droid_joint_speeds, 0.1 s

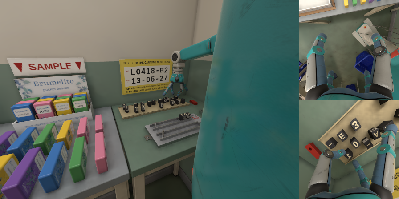R joints 14 85 -28 58 95 -75 2, 320 -740 56, 0 1 -100, 87 -49 0, 29, tips 0 -21 123, 94 0 111, 0 21 123, -96 0 108. L joints 89 55 -49 111 -71 110 -10, 378 179 345, 0 0 -100, 0 -100 0, 126, tips 0 73 123, 73 0 123, 0 -73 123, -73 0 123. Torso joints 503. Base. Head -60 22. Camera 123 -80 284, 47 -80 -37, -86 -50 0

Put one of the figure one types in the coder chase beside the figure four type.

[0.11, -0.06, -0.03, -0.13, -0.06, -0.05, -0.06, 0.77, 0.000, 0.000, 0.000, 0.000, 0.000, 0.000, 0.000, 0.000, 0.000, 0.000, 0.000, 0.000, 0.00, -0.01, 0.00, -0.01, -0.01, 0.00, -0.01, 0.00, 0.000, 0.000, 0.000, 0.000, 0.000, 0.000, 0.000, 0.000, 0.000, 0.000, 0.000, 0.000, 0.000, 0.000, 0.000, 0.00, 0.00, 0.00]
